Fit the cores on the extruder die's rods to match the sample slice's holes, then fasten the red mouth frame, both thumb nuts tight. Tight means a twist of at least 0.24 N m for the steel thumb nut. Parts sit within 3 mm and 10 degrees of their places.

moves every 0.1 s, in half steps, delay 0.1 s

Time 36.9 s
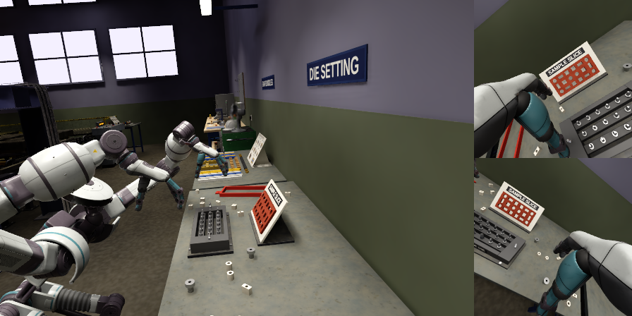C513 R423597489499600500600501505119t521486652i530630654m506630655e313579417 L456605608500600501400500495119t521514652i530370654m506370654e383613690

hold
R500498500 L500496500
R498490501e498490501 L498490501e509504495
R497482499e494480501 L497482499e513504491
R497472499e492468502 L497474499e512496489
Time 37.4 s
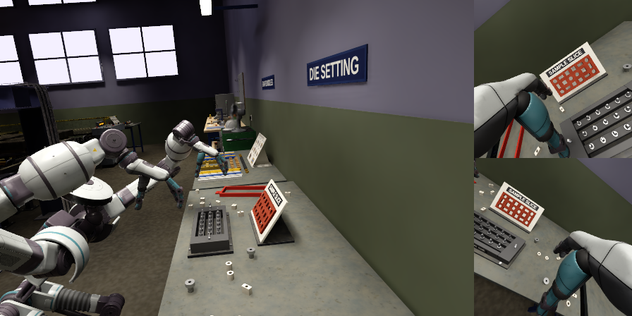C513 R422595489499600500600501505119t521486652i530630654m506630655e313579417 L456603608501600501400501495119t521514652i530370654m506370654e383613690

R497466499e492460502 L497466499e508486489
R498458501e490452503 L497458499e505476488
R498452501e491448505 L497452499e504472486
R498446501499500498500e491446505 L500446500e505468484
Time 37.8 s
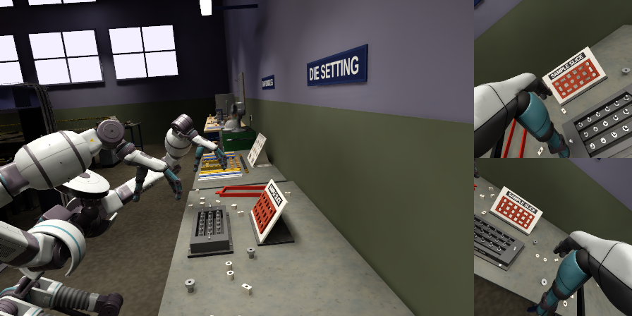C513 R422587489499600500600501505119t521486652i530630654m506630655e311570418 L455595608501600500400501495119t521514652i530370654m506370654e385610688

R497450499e490446503 L500450500e501466486
R499454498e490446503 L500454500502500499500e497464490
R500456500e491448505 L500454500e497464490
R501458502e493452504 L500458500e496466493
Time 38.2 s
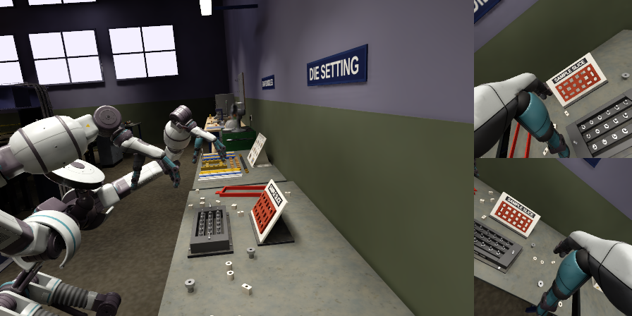C513 R421577489500600499600500505119t521486652i530630654m506630655e309558419 L455584608501600501400501495119t521514652i530370654m506370654e386603685

R500462500e494454501 L500464500e495468496
R500460500e492452502 L500462500e495466496
R500458500e493450504 L500458500e498464492
R500458500e493452504 L500458500e496466493
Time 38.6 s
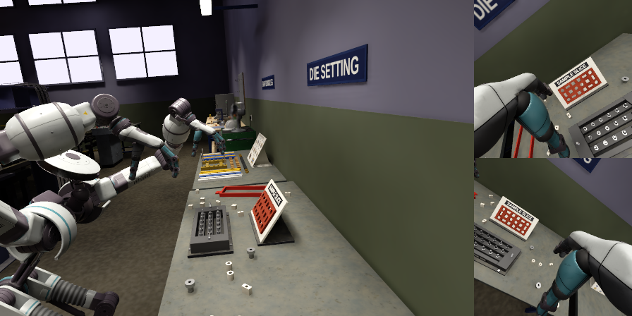C513 R421568489500600499600500505119t521486652i530630654m506630655e308548420 L455575608501600501400501495119t521514652i530370654m506370654e385595683

R500460500e495454503 L500462500e496466493
R500460500e495454503 L500458500e498466492
R502458499e495454503 L502458499e498466492
R502460499e495454503 L502460499e496466493
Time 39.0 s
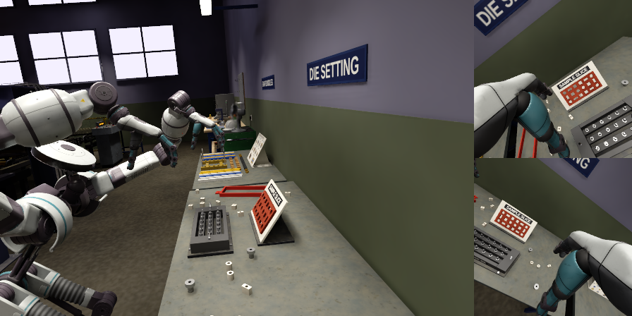C513 R421559489500600499600500505119t521486652i530630654m506630655e307538421 L455566608501600501400501495119t521514652i530370654m506370654e384588681

R500460500e495454503 L500460500e496466493
R500458500e495454503 L500460500e497464495
R500456500e497454504 L500458500e498464492
R502456499e497454504 L502456499e500464491
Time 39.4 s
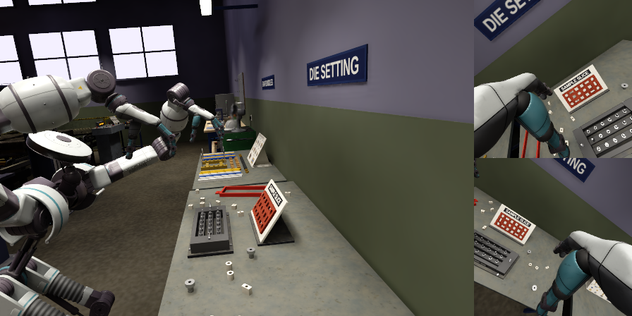C513 R422550489500600499600500505119t521486652i530630654m506630655e306528422 L455557608501600501400501495119t521514652i530370654m506370654e384580679

R503456501e496454505 L502454499e500462491
R501460502e497456504 L500460500e499466494
R500460500e496458502 L500460500e499468494
R500458500e496458502 L501458502e501466493
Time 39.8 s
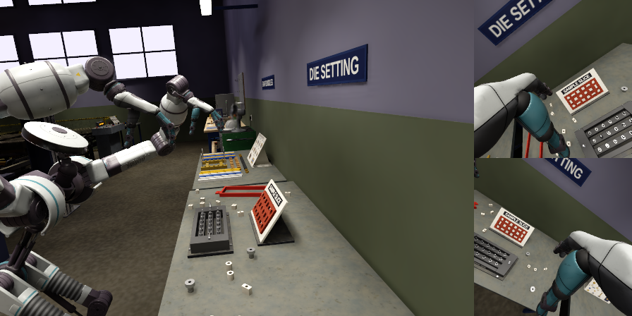C513 R422541489500600499600500505119t521486652i530630654m506630655e306518423 L456548608501600501400501495119t521514652i530370654m506370654e384572677

R500456500e497456504 L500456500e500464491
R500456500e497456504 L500458500e500464491
R500458500e497456504 L500458500e500464491
R500458500e497456504 L502458499e501466490
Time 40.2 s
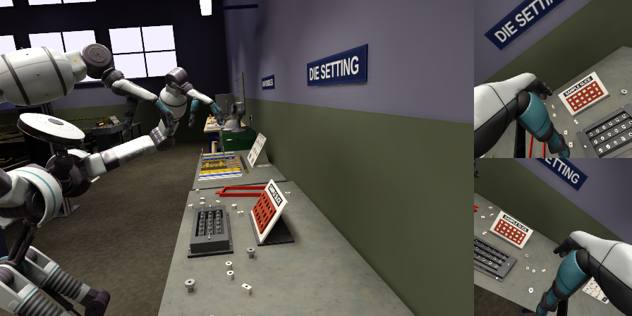C513 R422532489500600499600500505119t521486652i530630654m506630655e305509423 L456539608501600501400501495119t521514652i530370654m506370654e384565676

R502456499e497456504 L502456499e501466490
R502458499e497456504 L500458500e501466490
R503462501e499456503 L500462500e500470491
R501464502e498456501 L502466499e500472491
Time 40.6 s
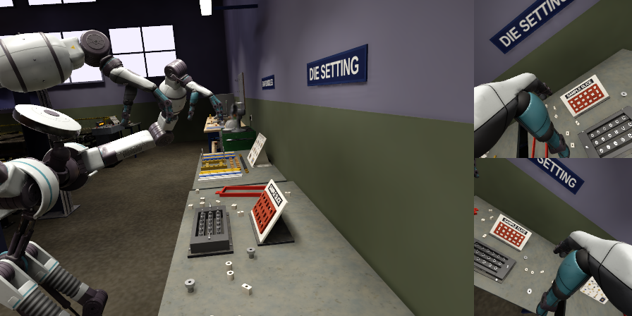C513 R422523489500600499600500505119t521486652i530630654m506630655e304499424 L456530608501600501400501495119t521514652i530370654m506370654e384558673

R500472500e497460499 L503474501e501476493
R502482499501500502500e499472498 L503482501e502486492
R502490499e503486501 Le506498490
R504498500
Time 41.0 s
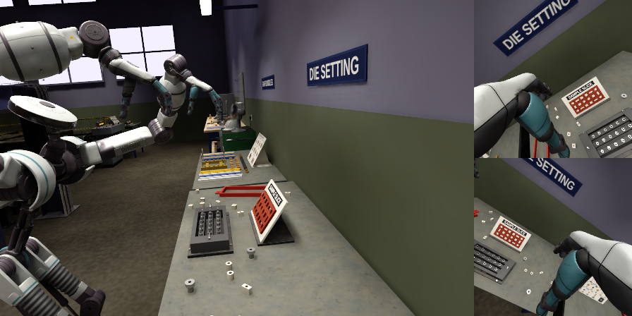C513 R422518489499600500600501505119t521486652i530630654m506630655e304491424 L456525608501600501400501495119t521514652i530370654m506370654e384553672

L502500499
L500496500498500501500
hold
L498496501500500500500
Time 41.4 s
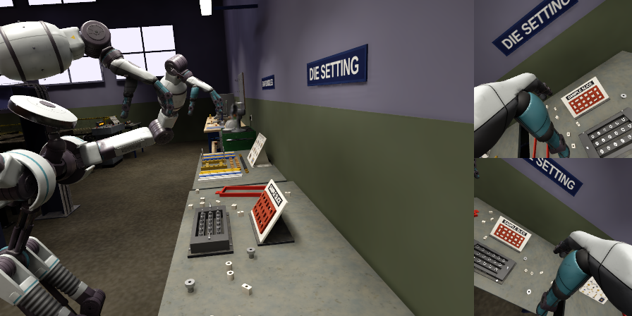C513 R423518489499600500600501505119t521486652i530630654m506630655e305491424 L457525608500600500400500495119t521514652i530370654m506370654e385554671

hold
B501502499
B502506497
B503511495
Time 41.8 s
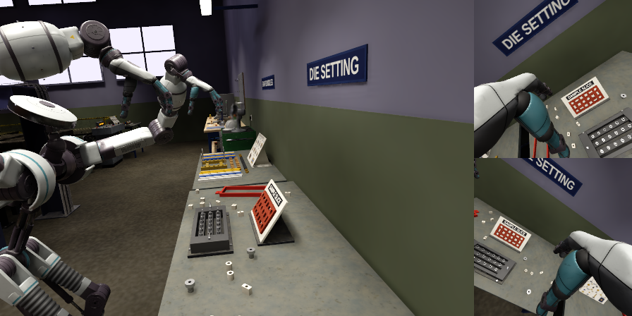C513 R423518489499600500600501505119t521486652i530630654m506630655e305491424 L457525608501600501400501495119t521514652i530370654m506370654e385553671

B505516494
B506520492
B507523490
B508527488
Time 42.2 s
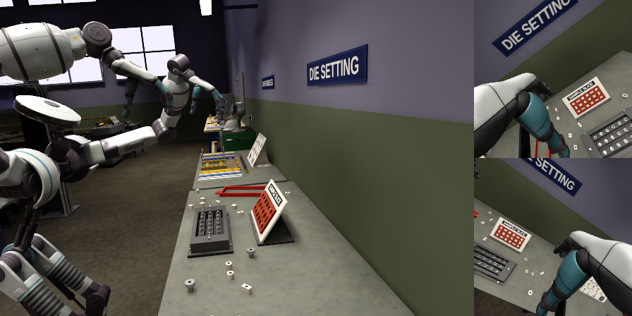C513 R423517493499600500600501503119t521486652i530630654m506630655e304491430 L459525611501600501400501497119t521514652i530370654m506370654e388553675

B509530487
B510532486
B511534486
B512536485
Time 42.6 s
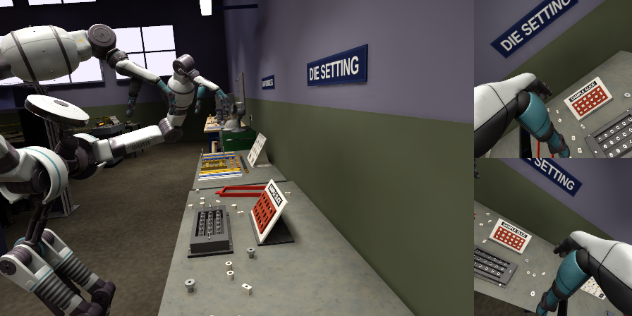C513 R423517500499600500600501499119t521486652i530630654m506630655e302491441 L465525617501600501400501501119t521514652i530370654m506370654e396553683

B512538484
B512538483
B512539483
B512538483
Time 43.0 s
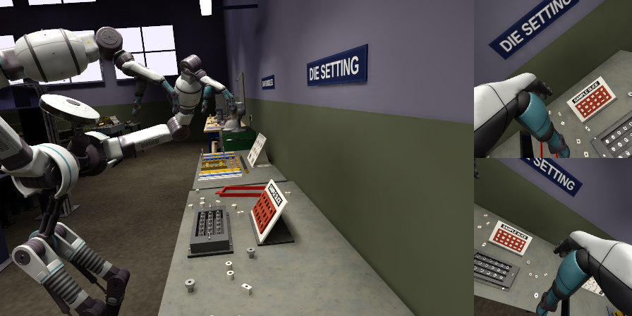C513 R425517509499600500600501494119t521486652i530630654m506630655e301491455 L472525624501600500400501506119t521514652i530370654m506370654e406553693

B512538484
B512536485
B511535485
B510533486
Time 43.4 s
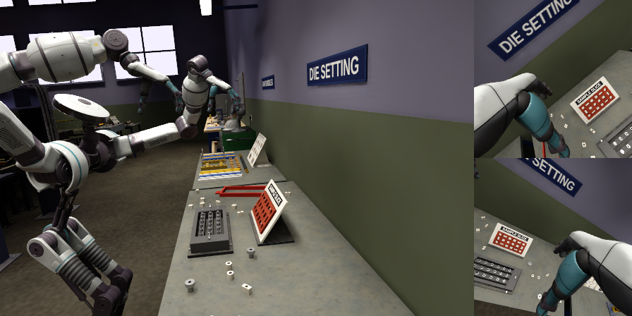C513 R427517517499600500599501490119t521486652i530630654m506630655e300491470 L479525630501600500401501511119t521514652i530370654m506370654e416553702

B509530487
B509526488
B508523490
B506520492
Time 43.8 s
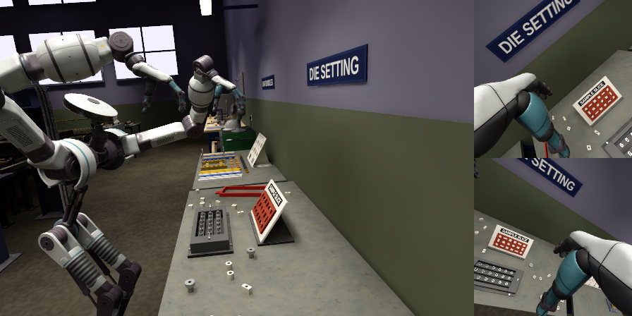C513 R428517524499600500599501486119t521486652i530630654m506630655e300491482 L485525634501600500401501515119t521514652i530370654m506370654e425553709

B504516493
B503512495
B502507497
hold
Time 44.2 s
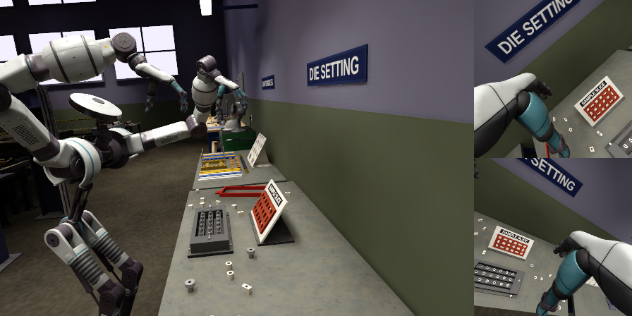C513 R429517528499600500599501484119t521486652i530630654m506630655e300491488 L488525637501600500401501516119t521514652i530370654m506370654e430553713

hold
hold
L499500498
hold
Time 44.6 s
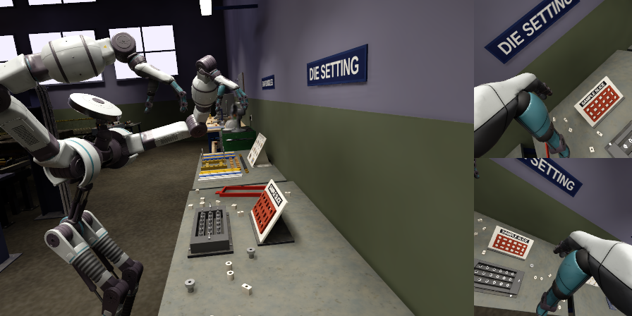C513 R429518527499600500599501484119t521486652i530630654m506630655e300491489 L487525636501600500401501516119t521514652i530370654m506370654e430553713

hold
hold
hold
R499500498
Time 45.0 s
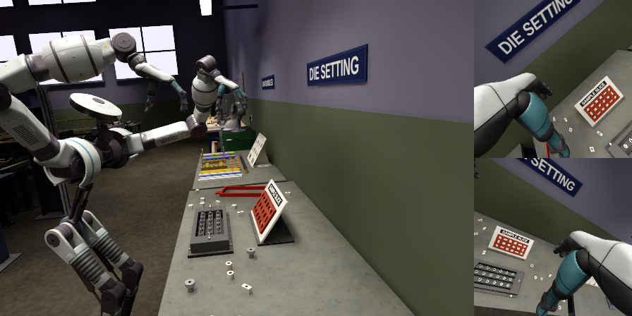C513 R429517527499600500599501484119t521486652i530630654m506630655e300491489 L487525637501600500401501516119t521514652i530370654m506370654e430553713

hold
hold
Lm500501500
Li498500500m500518500
Li495500500m500549485
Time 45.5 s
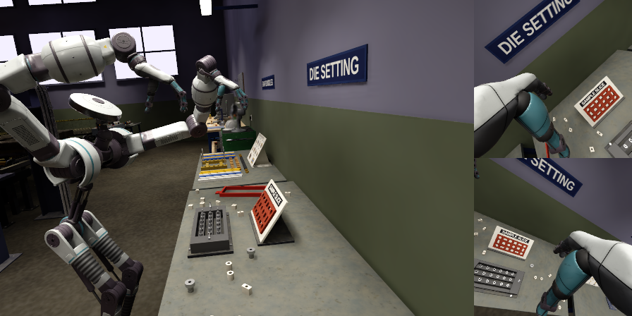C513 R429517527499600500599501484119t521486652i530630654m506630655e300491489 L487525636501600500401501516119t521514652i530370654m506370654e430553713

Li493500499m502566457
Li494500499m503552443
Lm503524457
Lm501506481
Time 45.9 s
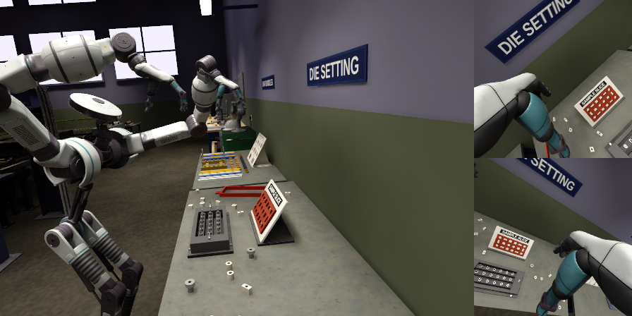C513 R429517527499600500599501484119t521486652i530630654m506630655e300491489 L487525636501600500401501516088t521514652i523371653m508440613e430553713

Lm500501494
hold
Lm500500499
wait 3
R499500498
R499500494
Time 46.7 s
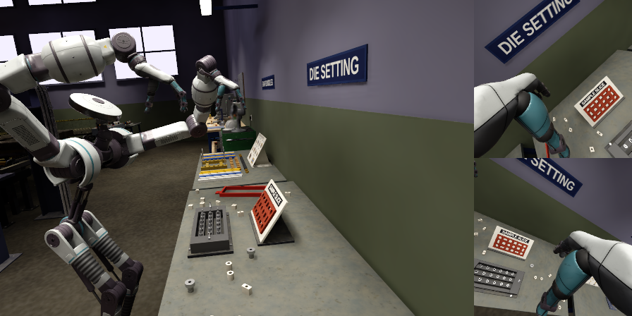C513 R429517527499600500599501484119t521486652i530630654m506630655e300491489 L487525636501600500401501516085t522514652i522371653m509446593e430553713

R498498488502500499500
R495496482504502498500
R493496474505502497500e484512488
R489496467507502496500e479514486
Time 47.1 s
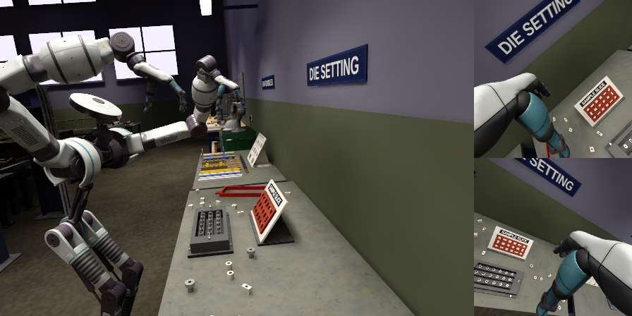C513 R429517525500600501599500484119t521486652i530630654m506630655e299492488 L488525636501600500401501516085t522514652i522371653m509446593e430553713

R489496463507502496500e477520483
R488496457507504496500e478526480
R485496451509504495500e474530478
R484498445511504494500e471534475
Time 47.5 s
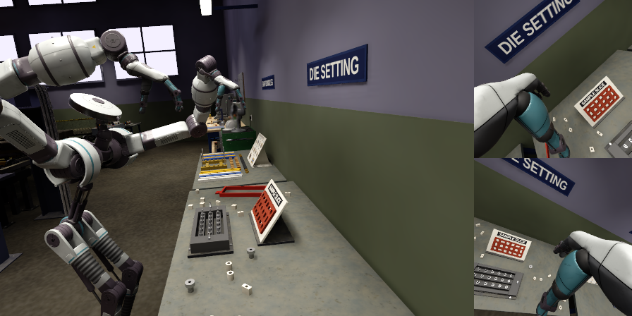C513 R426516518503600506598498482119t521486652i530630654m506630655e295496484 L487525636501600500401501516085t522514652i522371653m509446593e430553713

R482500441512504493500e470538473
R480504438512504493500e470542470
R479506436514502492500e470546470
R480510433514502492500e471554468
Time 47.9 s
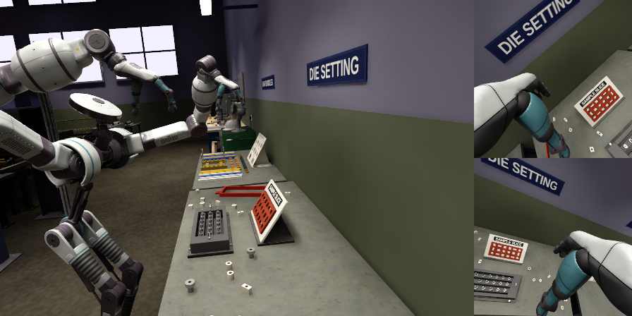C513 R423516506508599515598495479119t521486652i530630654m506630655e288505478 L487525636501600500401501516085t522514652i522371653m509446593e430553713

R481516431517502493500e474558469
R483520430517502493500e474562469
R483524430516500491500e476568468
R483530430516500491500e478572468
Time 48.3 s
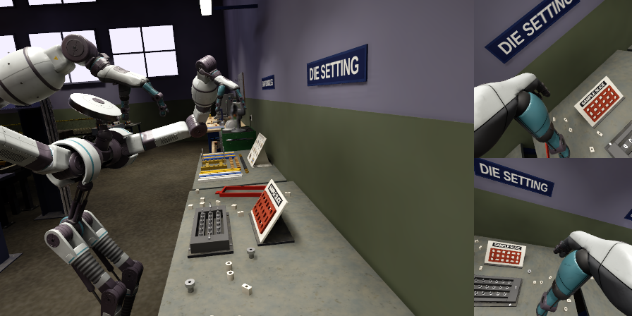C513 R419519492514595526597492477119t521486652i530630654m506630655e282517471 L487525636501600500401501516085t522514652i522371653m509446593e430553713

R484536429516498491500e482574471
R489542433514498492500e488574473
R491546437512496493500e491572475
R494548442509496495500e496566480
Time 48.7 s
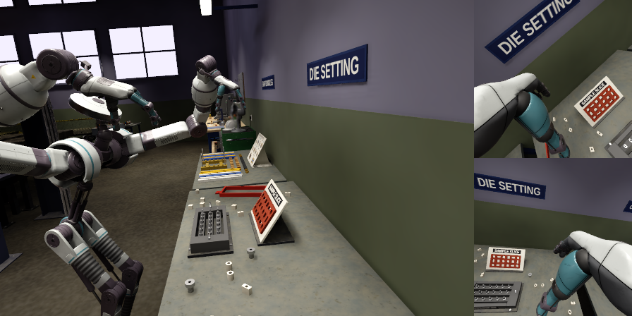C513 R416526478520590538596488477119t521486652i530630654m506630655e278534465 L487525636501600500401501516085t522514652i522371653m509446593e430553713

R496552446506494494500e499562482
R499554451504492495500e501556486
R500556454503492496500e507552487
R503558460499490498500e508552489
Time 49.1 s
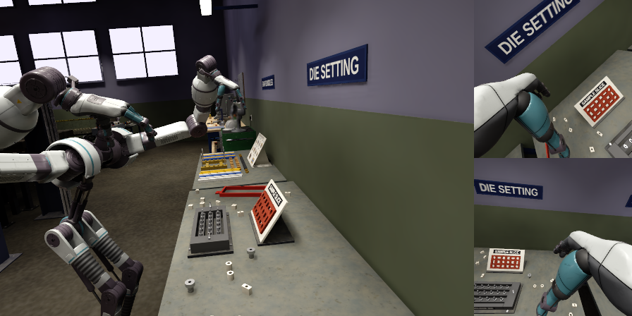C513 R415537467523587544597485480119t521486652i530630654m506630655e277548461 L487525636501600500401501516085t522514652i522371653m509446593e430553713

R507558462498488496500e515546490
R510560467496488497500e516542491
R513562473496488497500e520542491
R518558479495486496500e525542491
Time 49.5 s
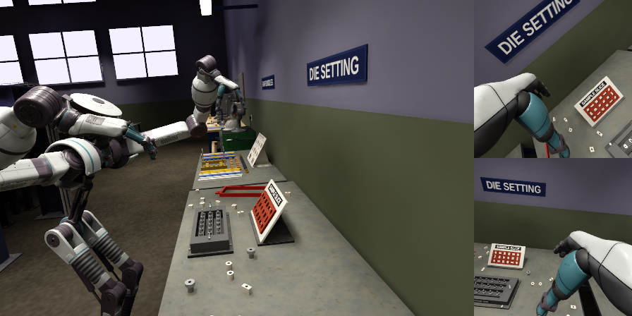C513 R416549459521587545598482488119t521486652i530630654m506630655e280558458 L487525636501600500401501516085t522514652i522371653m509446593e431554713

R522558486495486496500e525544491
R527558490495486496500e532540492
R530556497494484497500
R532554501494482497500
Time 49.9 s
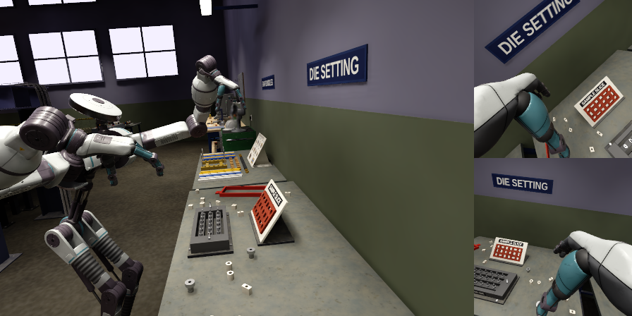C513 R420561455520587545598478499119t521486652i530630654m506630655e285567457 L487525636501600500401501516085t522514652i522371653m509446593e430553713

R535550506494482497500e541530496 Le501500502
R537546510491482496500e541524496
R539540513491482496500e542518498
R541540517491482496500e545518499
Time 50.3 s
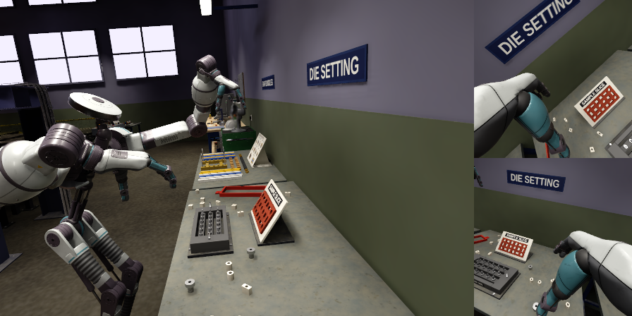C513 R428572456517589542596476513119t521486652i530630654m506630655e294574456 L487525636501600500401501516085t522514652i522371653m509446593e430553713

R542534518490482494500e543512500
R542532523490482494500e546508500
R541526521491482496500e547504502
R539524522489484497500e545502503
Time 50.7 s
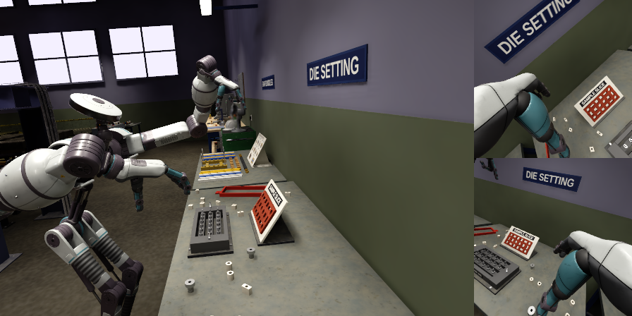C513 R436580460514591538592474528119t521486652i530630654m506630655e303577456 L488525636501600500401501516085t522514652i522371653m509446593e431554713

R538522525488484495500e540500503
R538518525488484495500e539496504
R536512524488484495500e537494505
R535510522488484495500e537488505
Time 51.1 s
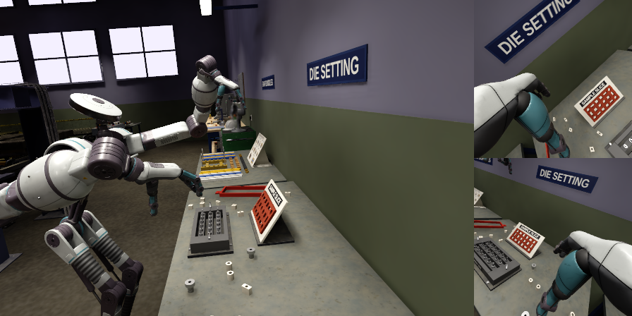C513 R445585464513594533587474542119t521486652i530630654m506630655e313577457 L487525636501600500401501516085t522514652i522371653m509446593e431554713

R532508521488486495500e537490505
R528506519488486495500e532490505
R527504520489486497500e531486506
R525502516491488496500e528484505
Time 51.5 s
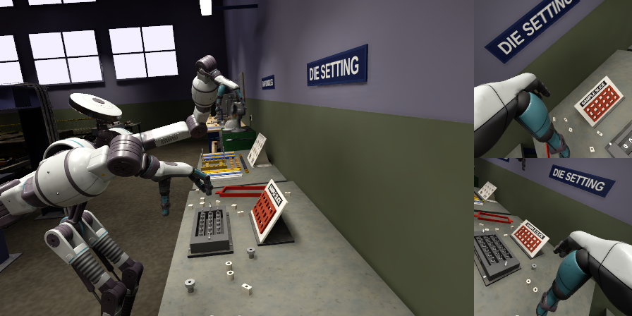C513 R451587469513596526581475553119t521486652i530630654m506630655e321574458 L487525636501600500401501516085t522514652i522371653m509446593e431554713

R524500514491490496500e528488505
R521500514491490496500e523488506
R518500513492490498500e519486506
R516498512492492498500e516488505
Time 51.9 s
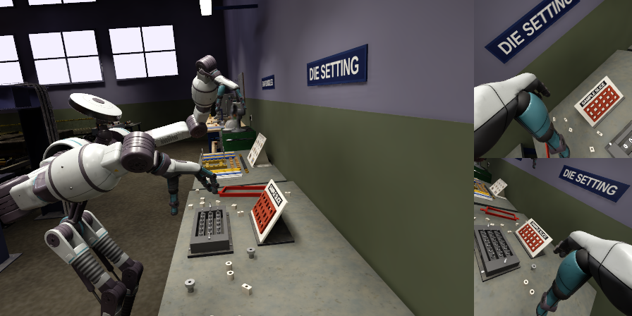C513 R457587472513597520575477562119t521486652i530630654m506630655e326572459 L487525636501600500401501516085t522514652i522371653m509446593e431554713

R514498509492494498500e514492504
R512496505494494497500e515488503
R509500504495496498500
R507498505497496499500
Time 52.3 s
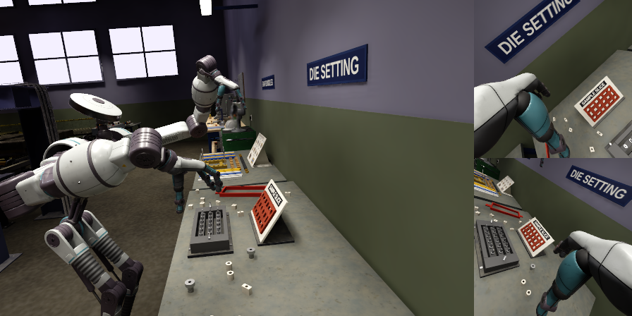C513 R460587473514598516571479567119t521486652i530630654m506630655e330569460 L487525636501600500401501516085t522514652i522371653m509446593e431554713

R505500504497496499500
R504500503
hold
hold
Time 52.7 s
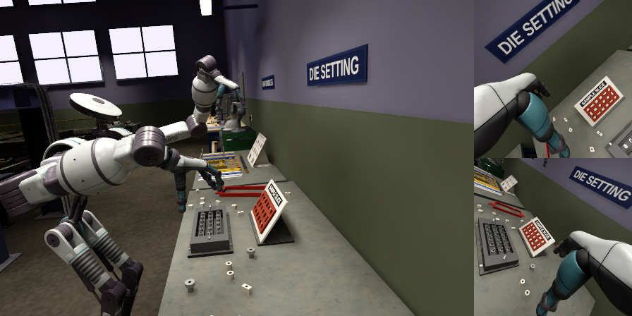C513 R461586474514598514569480569119t521486652i530630654m506630655e331569460 L488525636501600500401501516085t522514652i522371653m509446593e431554713

hold
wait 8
L498526501t500499500i500508502e491500530
Re500494500 L497554504500502500500t500495501i500512502e483502557
L496580509500504500500t500492501i500513501e472506579
